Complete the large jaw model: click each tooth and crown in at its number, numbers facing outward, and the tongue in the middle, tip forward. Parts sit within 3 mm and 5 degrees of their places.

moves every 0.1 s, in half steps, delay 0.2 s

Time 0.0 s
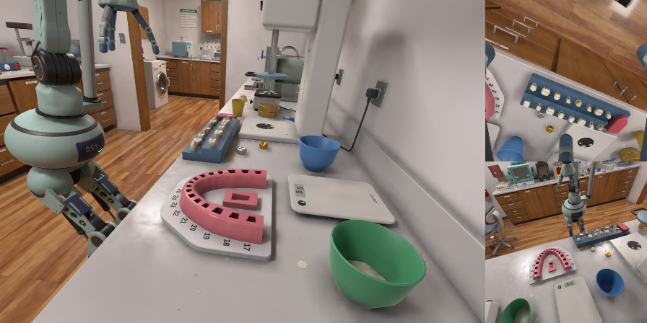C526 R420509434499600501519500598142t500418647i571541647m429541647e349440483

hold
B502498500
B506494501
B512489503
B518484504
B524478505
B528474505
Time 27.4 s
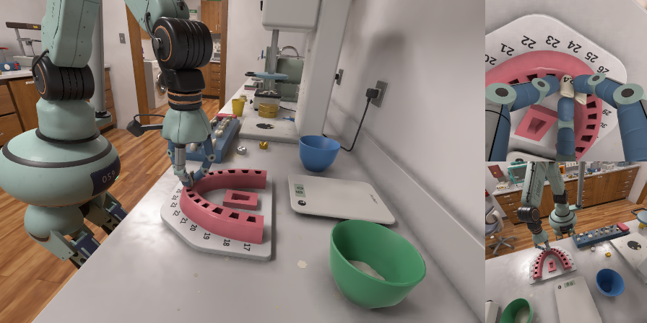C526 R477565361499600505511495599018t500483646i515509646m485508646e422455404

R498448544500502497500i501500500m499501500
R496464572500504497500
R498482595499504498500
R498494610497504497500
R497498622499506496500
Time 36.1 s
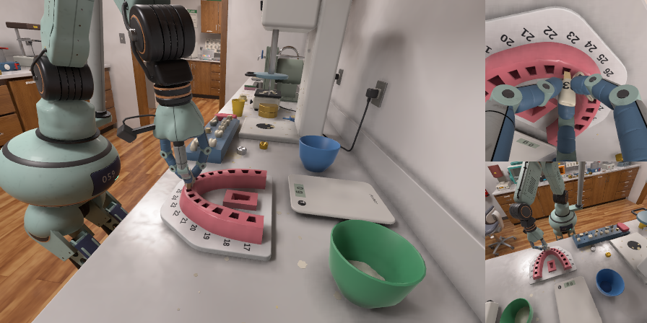C526 R478563357509599510488491599011t500488646i512507646m488507646e419454402

R500518500
R500520500
R500520500
R500520500
R500522500
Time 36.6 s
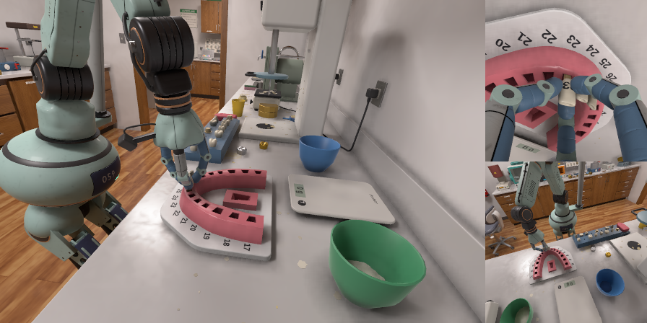C526 R478567357510599510489491599011t500488646i512507646m488507646e420455401

R500522500
R500520500
R500516500i480489488m519488488
R501510502
R501502502
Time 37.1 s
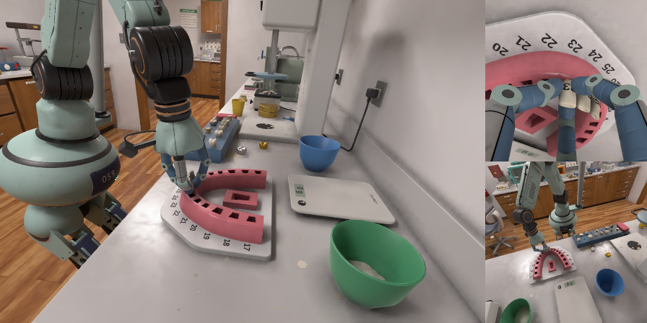C526 R478569357510599510488491599010t500489645i512507645m488508646e421456400

R500498500
R500494500
hold
hold
R500498500t500511494i484492491m515492492
Rt500504498i494497497m505497497
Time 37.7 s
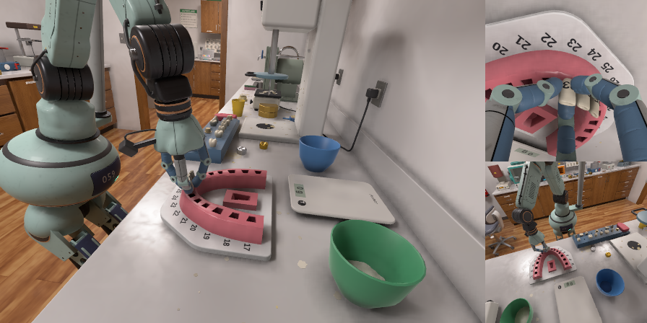C526 R478569357510599511489491599011t500488646i512507646m488507646e421456400

Rt500499500i501500500m499500500
R500500500t500497500i503502500m497501500
Rt500497500m497501500
hold
R500498500t500498500m499501500
R500490500t500498500
R500480500
R498470501m499501500
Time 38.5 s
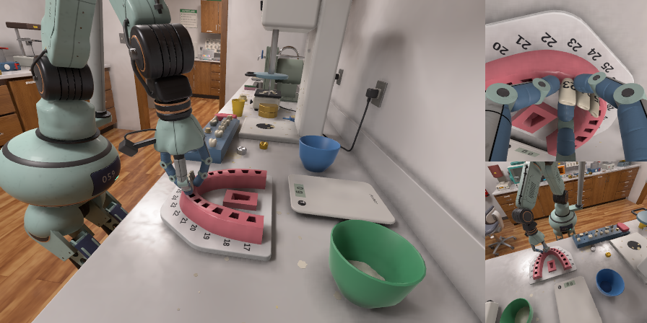C526 R478568357510599510489491599019t500484646i516509647m485509646e421456400

R498462504500502500500t500497500i502502500m498501500
R497452515501516502500
R495450531503534503500
R492464552504556505500
R491480569508574506500
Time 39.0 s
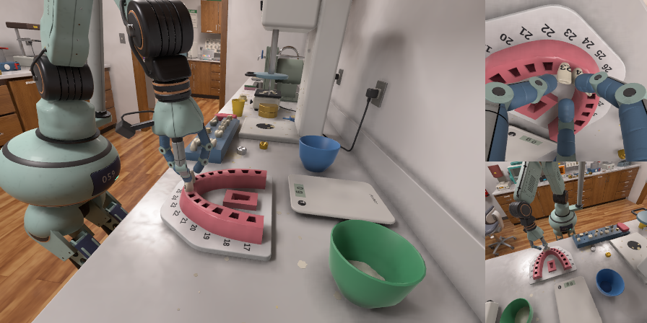C526 R478559358510599510494490599023t500480646i517510646m483510646e418452404

R489492581509586508500
R487498588511594506500
R486500591511598506500
R485500590511598506500
R486500591512600505500
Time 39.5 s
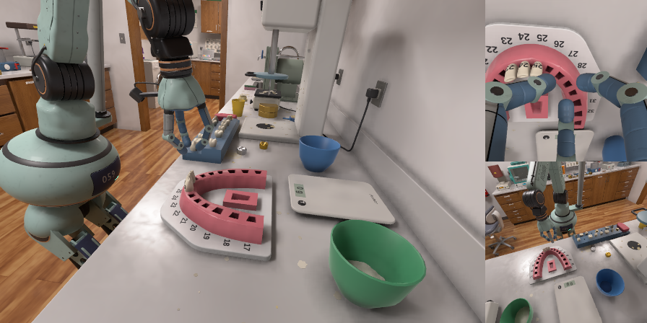C526 R475554377511599508560487579025t500480646i518510647m483510646e409445416

R486500591512600505500
R486500591512600505500
R486500591514598504500
R487506586514590504500
R489512573513580502500
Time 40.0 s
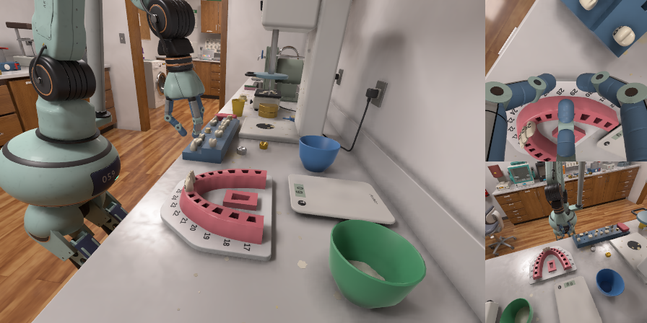C526 R471554402513599506599487498025t500480646i518510647m483510646e398441426

R492518558510564502500
R494522542507546502500
R497516521506526500500
R500506506
hold
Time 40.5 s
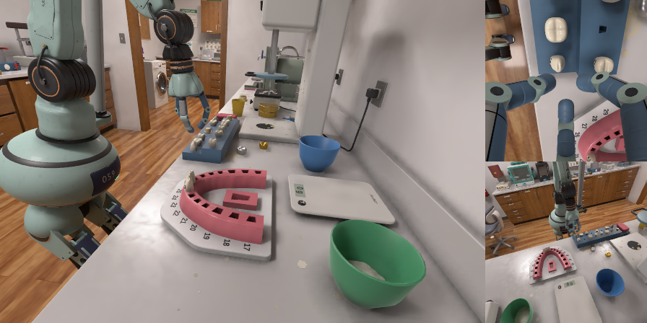C526 R469558420514599505577492436025t500480646i518510647m483510646e394440429

R500500500
R500502500
R498512501501500502500
R497524503
R497534503501498502500
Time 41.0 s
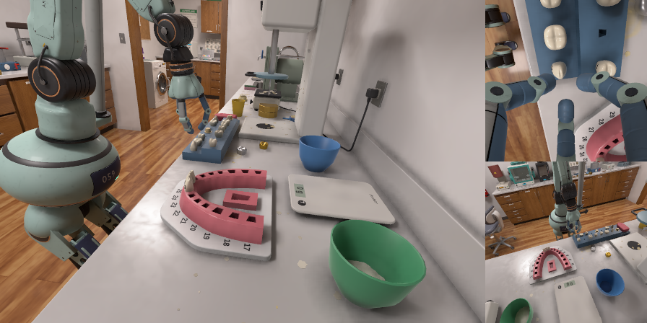C526 R469559421514599505574493433025t500479646i518510647m483510646e394440429

R498538501
R498540501
R498538501
R500530500
R500522500
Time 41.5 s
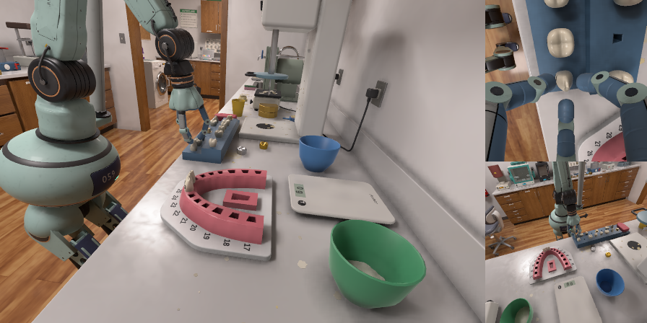C526 R468567421513599507575495434025t500479646i518510647m483510646e401442428

R500514500
R500508500
hold
hold
Rt500504500i496498500m504498500
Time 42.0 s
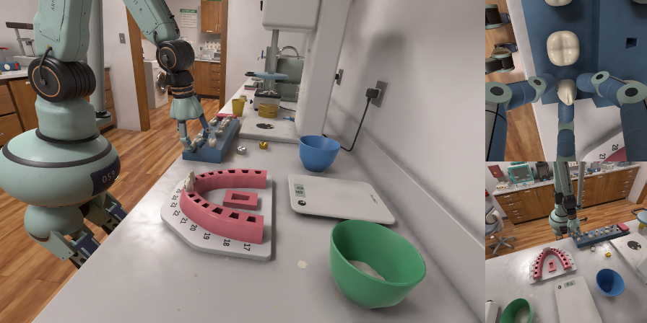C526 R468573421513599507575494434025t500479646i518510647m483510646e406443427

hold
Rt500504500i496497500m504498500
Rt500504500i496497500m504498500
Rt500500501i499499500m501500500
Rt500505498i492495496m508495496
Rt500511494i484491490m515491490
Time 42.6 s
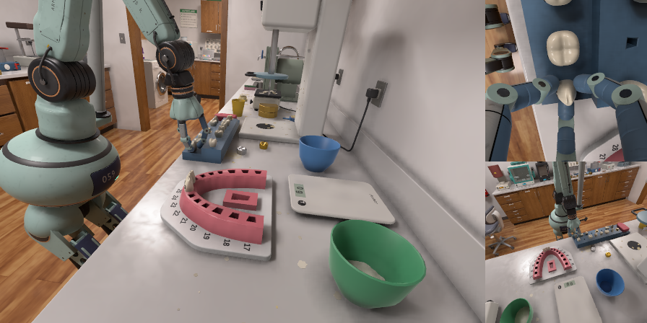C526 R468573421513599507575494434017t500484647i515509647m486508647e406443427

Rt500516491i479488486m520488487
Rt500515492i480489487m519489488
Ri481489488
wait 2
R499490498
R499476498
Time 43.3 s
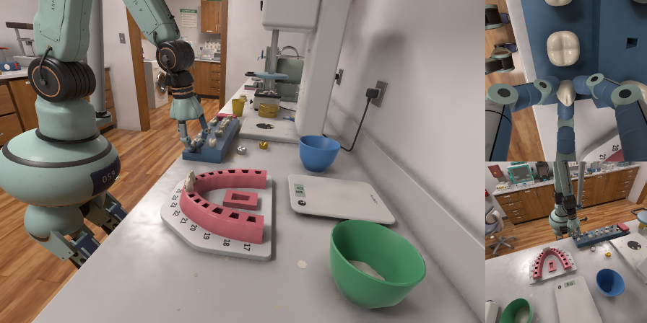C526 R468573421513599507575494434014t500485646i513508646m487507646e406443427

R500462500
R500452500
R500444500
R502438496
R504438480500494500500
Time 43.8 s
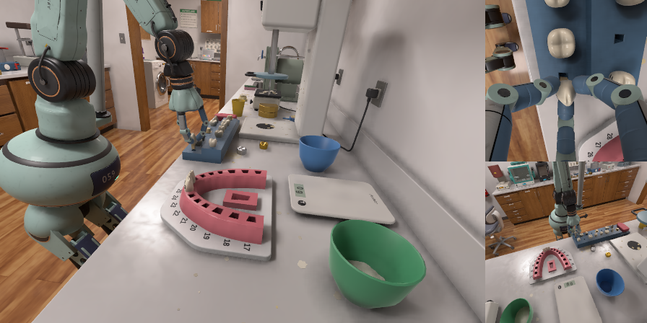C526 R468566421513599507575494434014t500485646i513508646m487507646e400441428

R507444459500488500500
R512460434500480500500
R516480412498474501500
R521494397498468501500
R524498387498466501500
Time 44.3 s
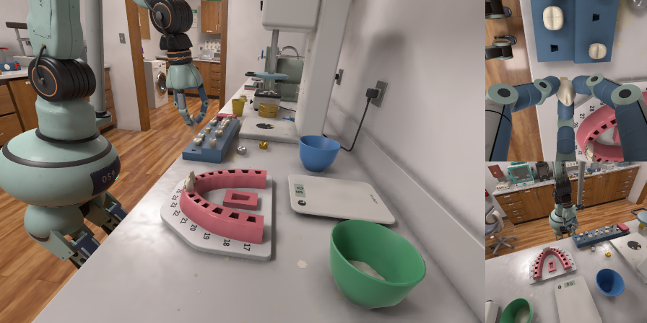C526 R469551413513599508580494440014t500485646i513508646m487507646e392439429

R521500381498464501500
R520502382497464500500
R521502384497464500500
R522502385497466500500
R521506389499468498500
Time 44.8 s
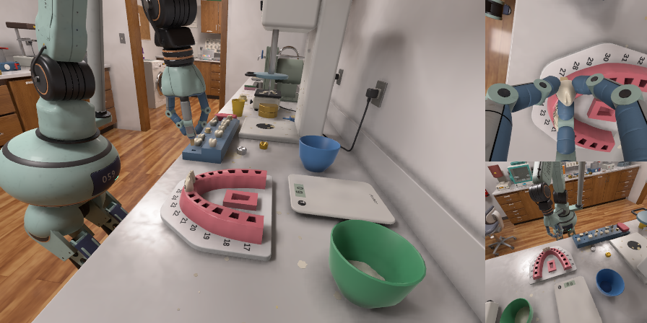C526 R475550383510599512595494469014t500485646i513508646m487507646e407444419

R518512405499470498500
R514520427499476498500
R511526448499484498500
R505518472
R501506492498498501500
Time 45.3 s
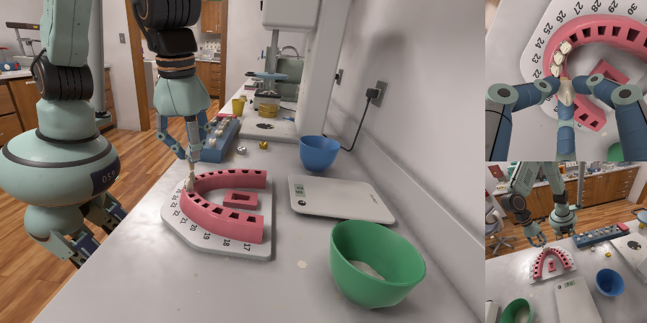C526 R480552356507599515600493497014t500485646i513508646m487507646e418454402

hold
hold
R503510500504496505500
R504520499509490511500
R504530499
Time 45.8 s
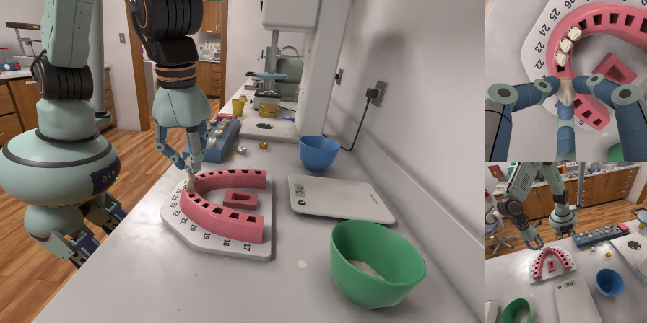C526 R480554352506599515600494500014t500485646i513508646m487507646e420456399

R501532502503498503500
R498524501
R500516500m518490489
R500508500
hold
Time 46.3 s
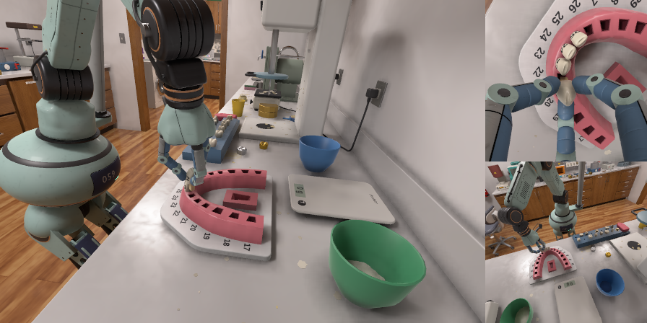C526 R480561353500598519600499505014t500485646i513508646m487507646e425461395

hold
R499506498498500501500
R499514496
R499518498
R500520500500502500500
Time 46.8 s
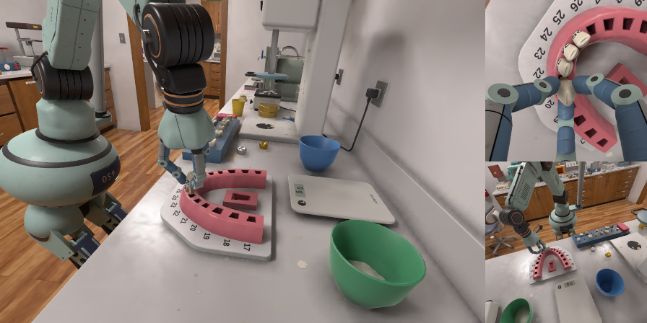C526 R480563352500598519600499505014t500485646i513508646m487507646e425461395

R500520500
R500520500
R500522500
R500520500
R500518500
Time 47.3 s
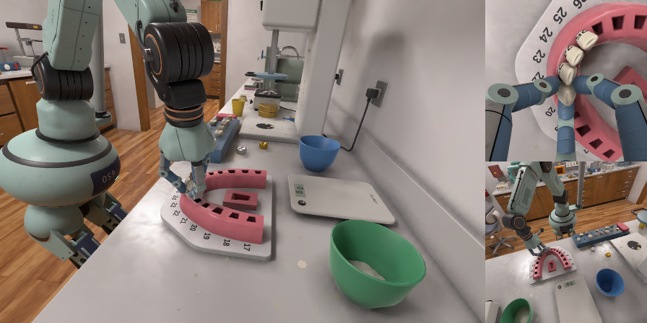C526 R480568352500598519600499504014t500485646i513508646m488507646e427463394

R500516500
R499508498
R500500500
R500496500
R499492498m518489489
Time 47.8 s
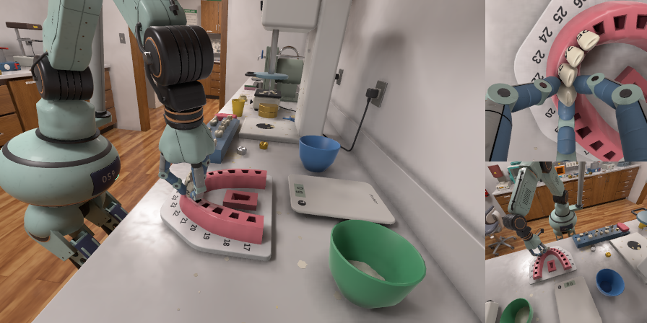C526 R480569352500598518600499504014t500485645i514508646m488507645e427463394

hold
hold
R500496500t500510495i485491492m514492492
R500498500t500504499i495497498m505497498
Rt500499500i501501500m499501500
Rt500497500i503502500m497502500
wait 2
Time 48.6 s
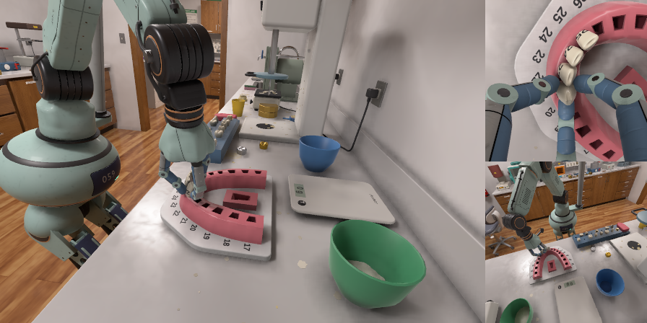C526 R480568352500598518600499504018t500483646i515509647m486508646e427463394

R500490500m499501500
R500480500t500499500i501500500m498501500
R500470500t500498500
R500462503t500498500i501501500m498501500
R501454520498504501500i501501500
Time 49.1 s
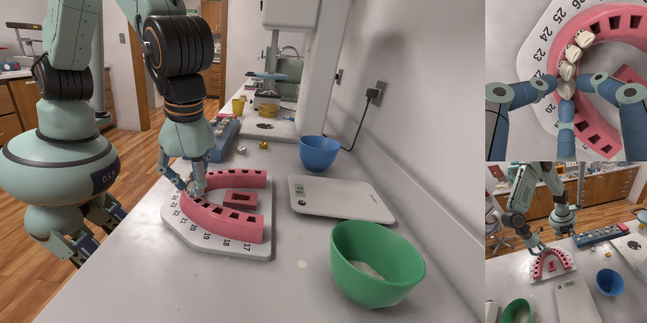C526 R480565352500598518600499504023t500481646i517510647m484510646e426462394

R503452543497508503500
R503464571496514501500
R505482591494518502500
R507492608494520502500t500499501
R510498618494522502500
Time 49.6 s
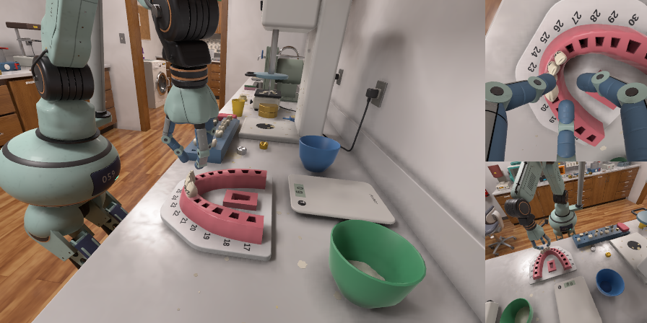C526 R481555363500599515600500496026t500480646i518511647m482511646e421455403

R510500624494524502500
R508500623493524501500
R506500622494524500500
R507500624494524500500
R508498623496524501500
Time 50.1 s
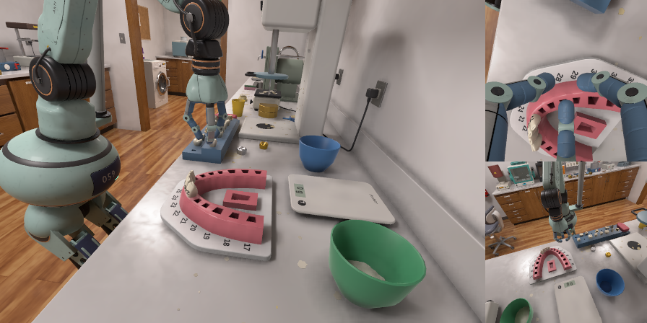C526 R483554395501600507597501475026t500479647i518511647m482511646e414447419

R510498624496524501500
R508500623494526500500
R508500623494526500500
R507500621496524498500
R508502623496524498500
